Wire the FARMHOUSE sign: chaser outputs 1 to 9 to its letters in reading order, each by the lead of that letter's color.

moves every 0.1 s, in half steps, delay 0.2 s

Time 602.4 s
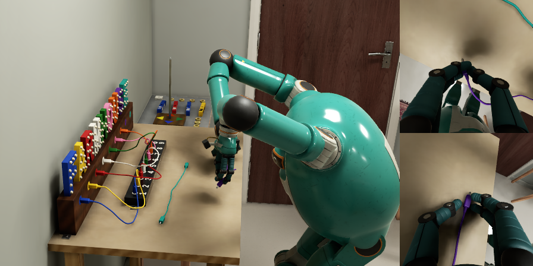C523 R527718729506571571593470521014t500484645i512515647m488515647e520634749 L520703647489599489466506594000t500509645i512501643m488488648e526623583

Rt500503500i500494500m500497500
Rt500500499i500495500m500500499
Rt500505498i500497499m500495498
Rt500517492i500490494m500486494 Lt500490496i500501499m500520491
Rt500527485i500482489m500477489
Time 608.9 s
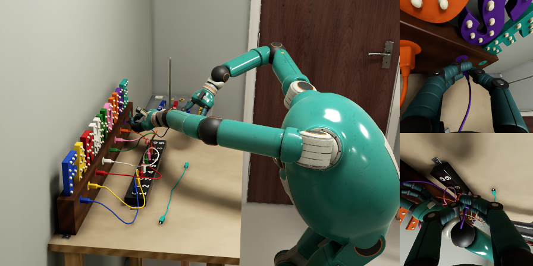C523 R488694741447571454582529450000t500492644i512496641m488512647e578641814 L436700758434534567537437568000t500510646i512502642m488488647e511665655

Rm500466479 L486500499
L484498499t500485493i500503499m500522490
Lt500482491i500505498m500524488
Lt500479489i500507497m500526487
Lt500476486i500509495m500528485
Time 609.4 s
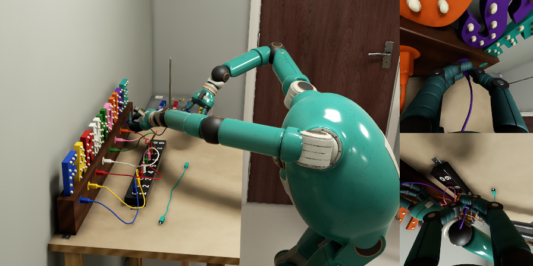C523 R489693741447571454582529450000t500492644i512496641m488512647e578641814 L434700759434534567537437568000t500510646i512503642m488489647e513665658

Lt500473484i500510494m500530483
L488502497t500472483i500511493m500531482
L482504494
L478504494
L476504496
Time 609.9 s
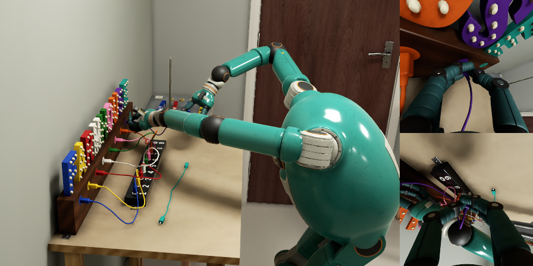C523 R489693741447571454582529450000t500492644i512496641m488512647e578641814 L434700759435534568537437568000t500509645i512505641m488489647e513665658

L480502494
L481498488
L483498488t500471481m500528486
L485498491
R498500500 L493498491
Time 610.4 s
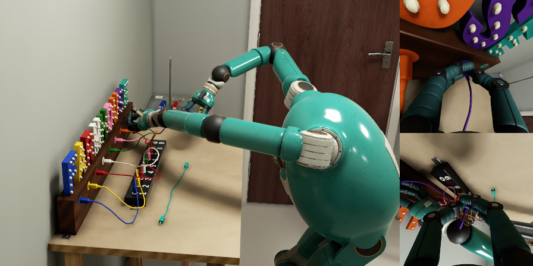C523 R489693741447571454582529450000t500492644i512496641m488512647e578641814 L433700759435534568538437568000t500509645i512505641m488489647e514666660

L503498492e493492485
Rt500522489m500466478 L506498495
L506498497
hold
Lt500472482m500530484
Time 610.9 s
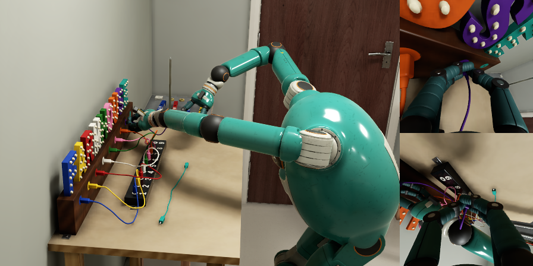C523 R488694741447571454582529450000t500491644i512496641m488511647e578641814 L433700759434534567537437568000t500508644i512505641m488488648e513664658

hold
L498500496
L488502495
L482500494
L480502494
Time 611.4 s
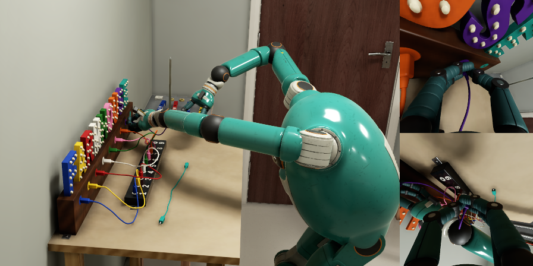C523 R488693741447571454582529450000t500491645i512495641m488511646e578641814 L433700759434533567537437568000t500508644i512505641m488488648e513665659

hold
L481498490
L483498488
L485498489
L485498491
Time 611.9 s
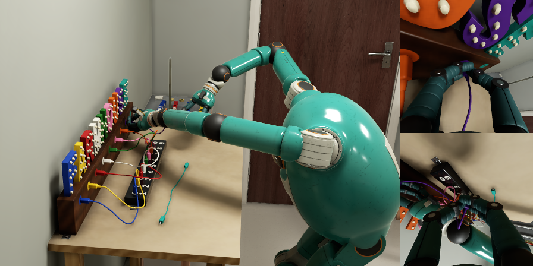C523 R489693741447571454582529450000t500491645i512495641m488511646e578641814 L433700759435534568538437568000t500508644i512505641m488488647e514665661

hold
hold
L494500495
L502500498
L502500500
hold
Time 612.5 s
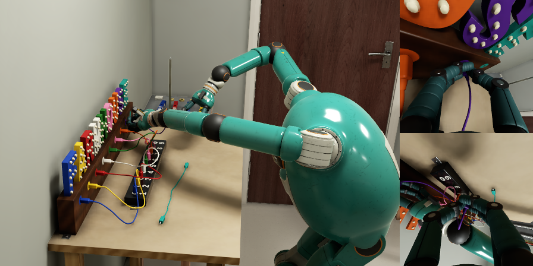C523 R489693741447571454582529450000t500491645i512495641m488511646e578641814 L433700759435534568537437568000t500508644i512505641m488488647e514665660

Lt500475485i500508495m500529485
Lt500480489i500504498m500526488
Lt500483492m500521491
Lt500494497i500502499m500507497
Lt500501500i500500499m500499500
Lt500502500i500498500m500498500
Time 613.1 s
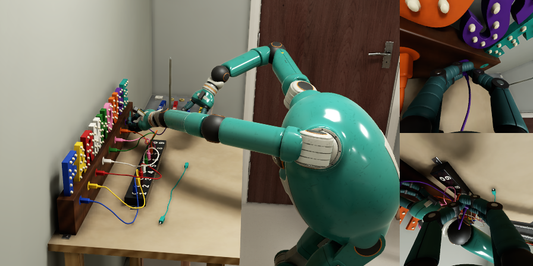C523 R488693741447571454582529450000t500491645i512495641m488511646e578641814 L433700759434534567537437568000t500508645i512504641m488488648e513665659

Lt500503499i500497500m500497499
L498500498t500504499i500496500m500497499
L498502496t500508500i500484504m500493499
Lt500508501i500482505m500495499
Li500484504m500498499
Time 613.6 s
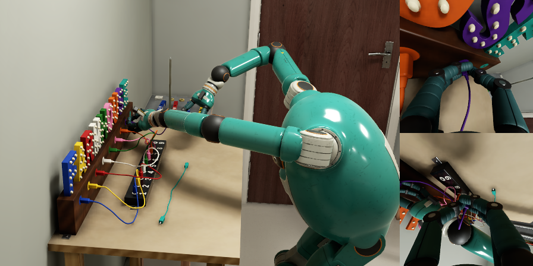C523 R488693741447571454582529450000t500491645i512495641m488511646e578641814 L433700759434534567537437568001t500512644i512503640m488484647e513665659

Li500490503m500501500
hold
Li500495501
R494504499502502500500 L500494498i500494502
R484510499502504500500 L502486496t500501500i500494502
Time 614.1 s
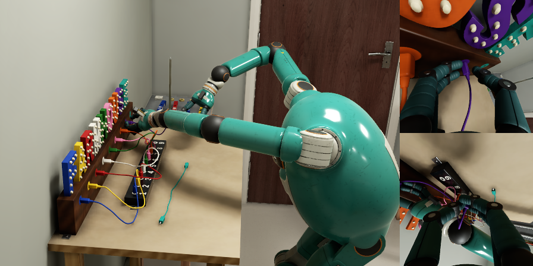C523 R489693741447571454582529450000t500491645i512495641m488511646e578641814 L433700759434533567537437568020t500519645i512485645m488480647e513665659

R462522495502508502500e463492489 L505470492i500494502
R441530489502510502500e440490479 L507456489
R423532479502512502500 L513440485
R414532472504512502500 L520430480498498498500i500501499
R419524467504512504500 L526416472496496496500i500503499e495418461
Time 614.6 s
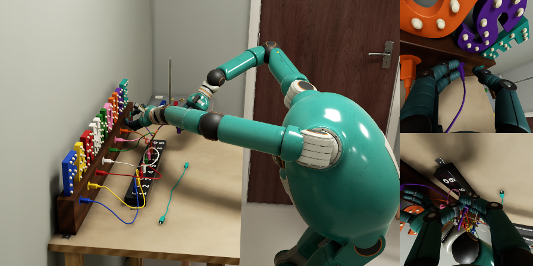C523 R481697740444571458579531447000t500491645i512495641m488511646e570639811 L434694757434533567537437568024t500520645i512479648m488481647e511660655

R433516468502512504500 L533420465495492494500e503408460
R454506476502510502500 L543426449491488489500e508408451
R473502486502508502500 L552438436487484487500
R489502493 L559454427485482485500
L559470423485482485500
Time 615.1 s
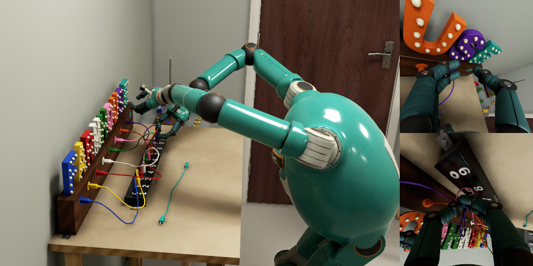C523 R462703733439571465572533440000t500491645i512495641m488511646e551639801 L442674748432539561530438573023t500520645i512480647m488481647e511640644

L557482419483482483500e521438448
L553488416483480483500e522444452
L551492416485480485500e522452454
L549496416485480485500
L546500414483480485500
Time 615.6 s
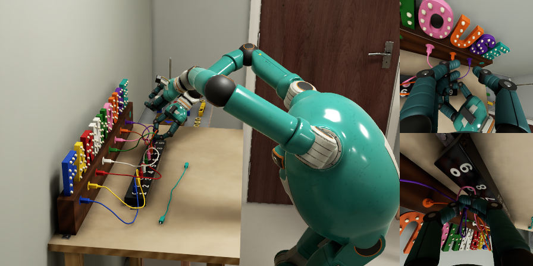C523 R460703732437570467571534438000t500491645i512495641m488511646e549640800 L458667726429556543509447584023t500520645i512481647m488481647e515622629

L542502413485480485500
L540506413485480487500
L536508413483478486500e521476464
L532510410483478486500
L528512410485478487500e506502456
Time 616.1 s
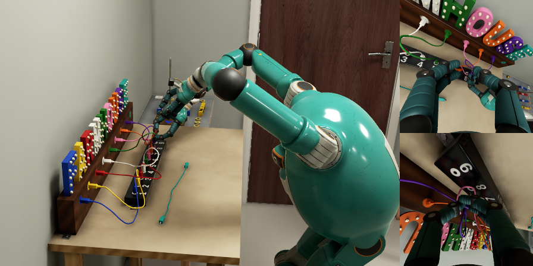C523 R460703732437570467571534438000t500491645i512495641m488511646e549640800 L470667702432569522487459590023t500520645i512481647m488481647e520614617

L524516410485478487500e500510456
L520522409483480486500
L518522411483480486500
L515524415485480489500
L510522431487482491500
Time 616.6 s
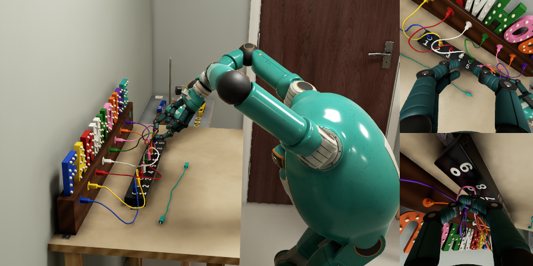C523 R460703732437570467571534438000t500491645i512495641m488511646e549640800 L478671677438579499466475590023t500520645i512481647m488481647e523613605

Rt500524487m500467479 L504516450491486493500
L500508474
L501504492
L500502500498500500500
L500500500
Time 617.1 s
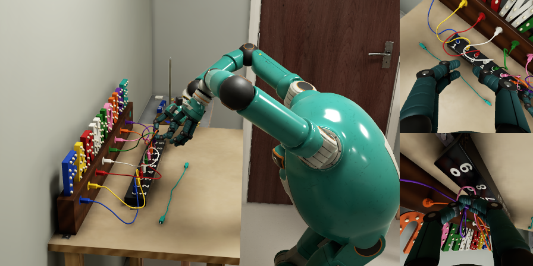C523 R460703732437570467571534438000t500491645i512495641m488511646e549640800 L480675661445582483452486587023t500520645i512481647m488481647e524614598

L500500498
R498506498502506498500 L500506482496496498500e505496494
R496510496502512498500 L499516462492490495500e505498488
R496512496502516500500 L499526438489484493500
R498512498502518500500 L497534419487482491500
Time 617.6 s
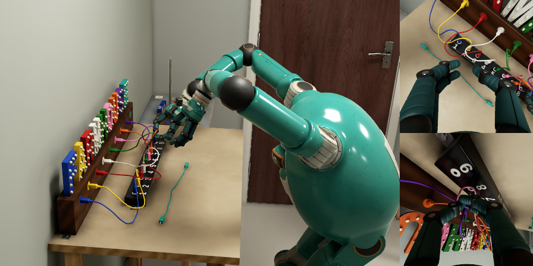C523 R460704732437571468570534437000t500491645i512495641m488511646e548640800 L480676659446582481451488586023t500520645i512481647m488481647e524614598

R504508496500518500500 L493540413485480491500
R508504497500518500500 L489542413483478490500
R510502499500520500500 L485544416483478490500e495518484
R512500499500520500500 L483548418483480492500
R514500499500518500500 L480552424483480492500
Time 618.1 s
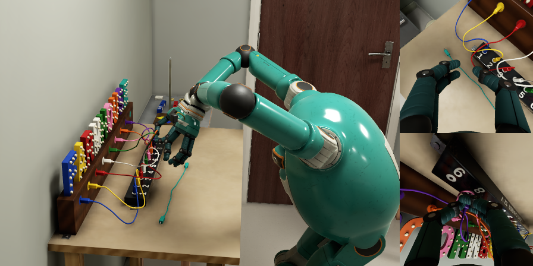C523 R460706731433571479559534427000t500491645i512495641m488511646e545641798 L479685639457582462437503578023t500520645i512481647m488481647e524618591

R512498499500518500500 L482558432483480492500
R506496499500516500500 L484564448483478492500
R500492498502516500500 L487566465481480492500
R494490497502514500500 L490558481483482492500
R490490497500514500500 L495548492486484495500
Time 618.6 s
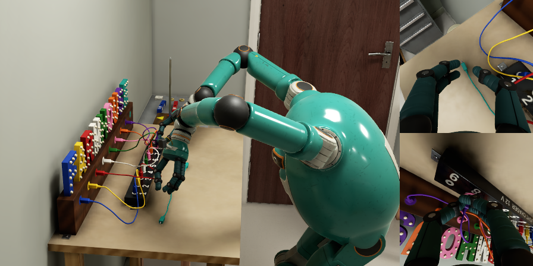C523 R463706731430571490546534418000t500491645i512495641m488511646e543641796 L475700619473577443424519562023t500520645i512481647m488481647e520626590

R490492497500510500500 L498532498490490497500e481516532
R492494497500506500500 L500520500494494497500
hold
hold
hold
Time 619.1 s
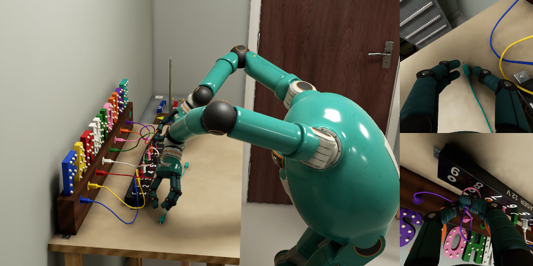C523 R461703730430571498537535414000t500491645i512495641m488511646e540640793 L474711616484571431418530549023t500520645i512481647m488481647e513632599

R498508498 L502510496
R496516498498500502500 L505522492
R494516497 L505530492
R492510497 L505530494
R492506497 L502524496
